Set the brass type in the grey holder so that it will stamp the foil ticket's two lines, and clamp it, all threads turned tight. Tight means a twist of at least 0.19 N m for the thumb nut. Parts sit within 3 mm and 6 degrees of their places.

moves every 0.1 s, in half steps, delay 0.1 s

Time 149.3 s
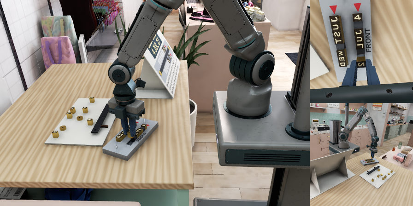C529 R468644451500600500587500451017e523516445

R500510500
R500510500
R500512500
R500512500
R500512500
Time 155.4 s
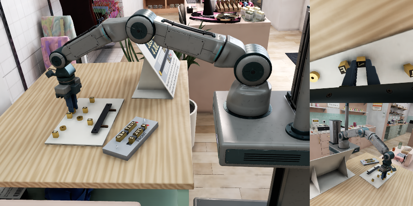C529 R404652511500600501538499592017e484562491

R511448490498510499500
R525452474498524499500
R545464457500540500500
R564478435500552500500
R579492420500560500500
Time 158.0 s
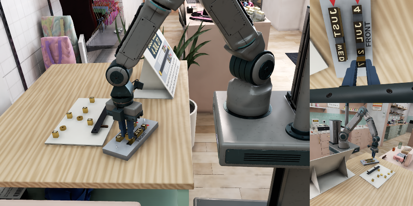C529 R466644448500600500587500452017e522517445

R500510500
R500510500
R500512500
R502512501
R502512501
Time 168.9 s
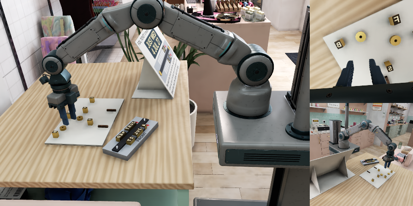C529 R408644477501600500538500592031e488548474

R466516520501462503500
R485516508500482500500
R496512500500494500500
hold
hold
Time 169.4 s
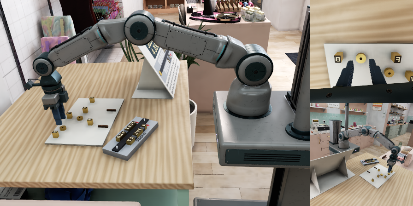C529 R400648482501600500507500600031e483560479

hold
hold
R500506500
R500514500
R500522500
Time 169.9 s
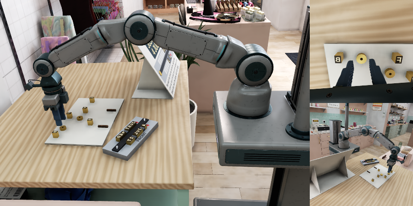C529 R400648482500600500507500600031e483560478

R500524500
R500524500
R500520500
R499512502
R500508500
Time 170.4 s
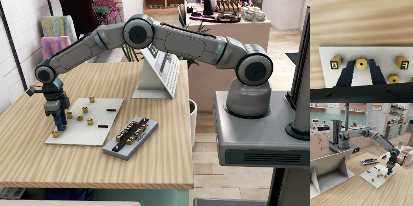C529 R400654482500600500507500600031e482563478

hold
hold
R500500500500500500484
hold
hold
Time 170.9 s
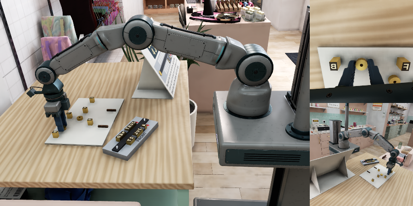C529 R400655482500600500507500600024e482564479

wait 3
R502488501
R502474501
R506456501499494502500
R513446500500484500500
R533450500500462500500
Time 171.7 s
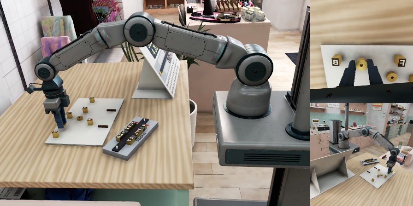C529 R400650482500600500505500600024e483560479

R556464502500440500500
R582480505500420500500
R600492503500406500500
R610500501501402498500
R614500503501402498500
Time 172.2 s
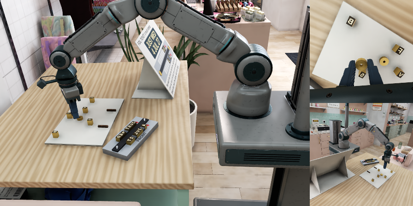C529 R417642482499600500448500586024e495540484

R614500503501400498500
R615500503500400500500
R616500502500400500500
R615500501501400498500
R612500502501402498500
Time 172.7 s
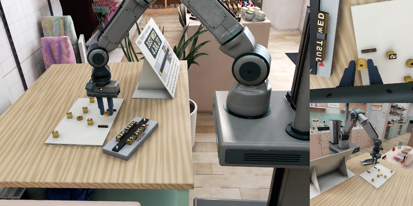C529 R448642482499600500401499510024e512523493

R609502503501402498500
R600502503501406498500
R586506501499416497500
R559512501498438499500
R535518501500460500500
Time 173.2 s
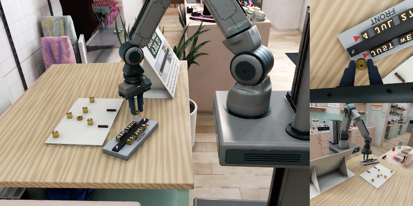C529 R475642482500600500428500431024e528515498

R513518500500480500500
R503514499
R499508502
hold
hold
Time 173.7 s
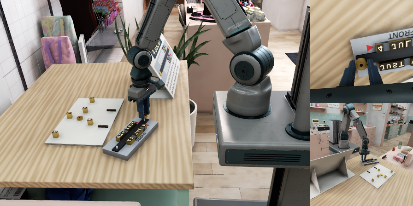C529 R479646482500600500442500418024e528515500

hold
R501500498
R498504495
R498506495
R498508499
R500508500
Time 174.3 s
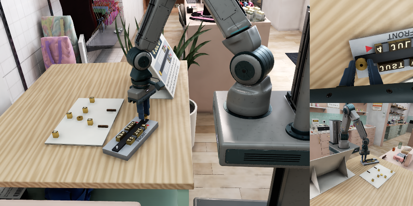C529 R479647482500600500442500418024e527516500

R500508500
R500508500
R500506500
R500500500
hold
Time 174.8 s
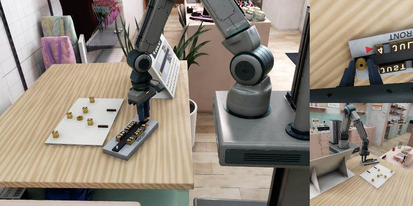C529 R479649482500600500442500418024e525517500

hold
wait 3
R500500500500544500500
R498500499500590500500
R499500497500610500500
R499500497500610500500
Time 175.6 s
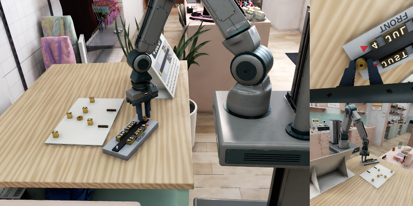C529 R479649482500600500414500449024e525516497

R499500497500610500500
R499500497500610500500
R499500497500610500500
R499500497500610500500
R499500497500610500500
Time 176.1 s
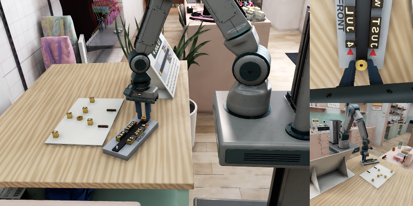C529 R479649482500600500412500547024e523514486

R497500496499610502500
R497500496499610502500
R497500496500610500500
R497500496498610499500
R497500496499610502500
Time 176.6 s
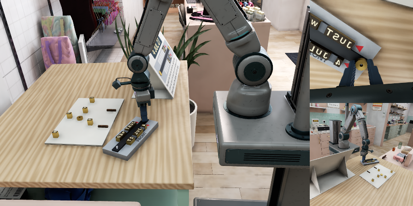C529 R479649482501600500494500600024e522513478

R497500496499610502500
R497500496499610502500
R497500496497610501500
R497500496497606501500
R497500496499580502500
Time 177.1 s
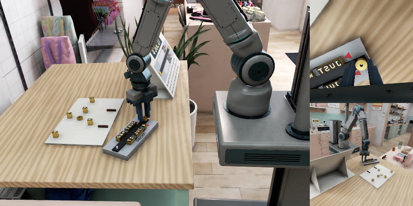C529 R479649482500600500582500557024e521514469

R497500496499552502500
R495500496497540501500
R495500496497536501500
R495500496499536502500
R497500496500540500500
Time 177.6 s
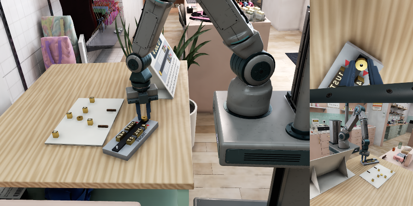C529 R479649482500600500599500513024e520514464

R498500495500566500500
R498500495499594502500
R498500495497606501500
R498500495497608501500
R498500495500610500500
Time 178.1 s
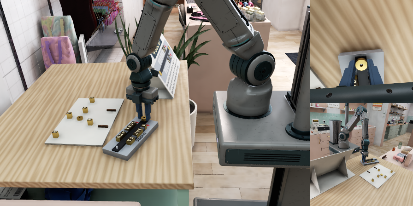C529 R479649483500600500581500442024e519516457

R496500494498604499500
R496500494498564499500
R496500494499524502500
hold
hold
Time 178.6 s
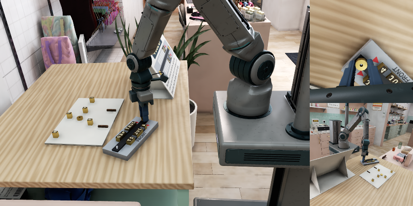C529 R479649483500600501533501406024e518518450

R500500500500500500500
hold
hold
hold
R499500497500498500510
R499500497500498500507
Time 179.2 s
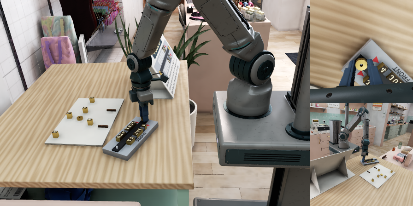C529 R479649483500600501533501406024e518518450

R500500500500496500500
R500498500500460500500
R499496497500416500500
R497498496500390500500
R498500499500384500500
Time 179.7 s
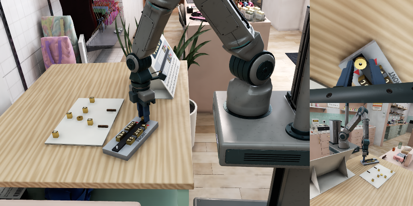C529 R479649482500600501560500420031e519517453

R500500500500386500500
R502498501500386500500
R500498500500384500500
R499500502500384500500
R499500502500386500500
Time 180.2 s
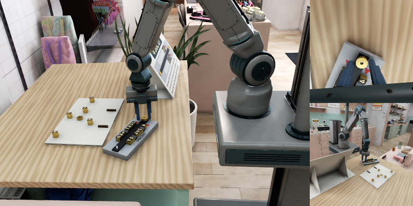C529 R479649482500600500599500514031e521514463

R502500501500386500500
R502500501500386500500
R500500500500386500500
R500500500500384500500
R500500500500384500500
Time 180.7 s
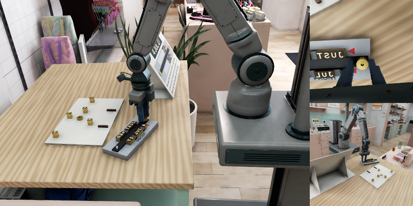C529 R479649482500600500536500593031e522513473

R500500500500386500500
R500500500500386500500
R501500503500386500500
R501500503500386500500
R500500500500386500500
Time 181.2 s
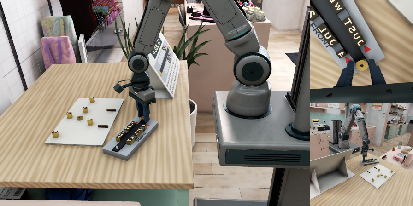C529 R479649482500600500435500576031e523513483

R500500500500384500500
R500500500502384501500
R502500501500386500500
R502502501500386500500
R499504502500388500500
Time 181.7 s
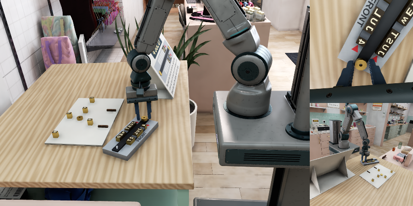C529 R479649482500600500402500480031e524515492

R500502500500406500500
R500502500500430500487
R500500500500460500500
hold
hold
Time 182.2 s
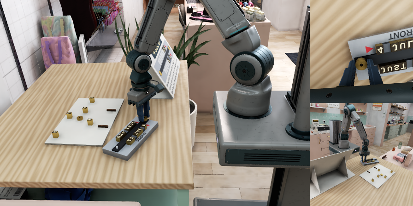C529 R479649482500600500442500419024e525517500

R498500499500504500492
R498500499500538500500
R498500499499582502500
R498500499499606502500
R498500499500610500500
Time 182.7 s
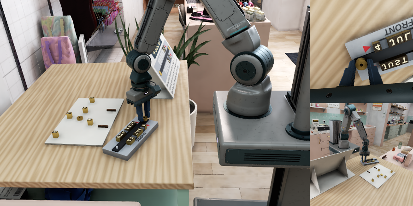C529 R479649482500600500422500437024e524516497

R499500497500610500500
R499500497499612502500
R499500497499612502500
R499500497500612500500
R499500497500612500500
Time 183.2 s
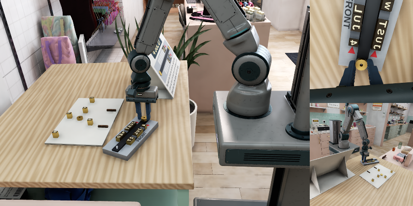C529 R479649482500600500406500534024e523514488

R497500496500610500500
R497500496500610500500
R497500496499612502500
R497500496499612502500
R497500496500612500500
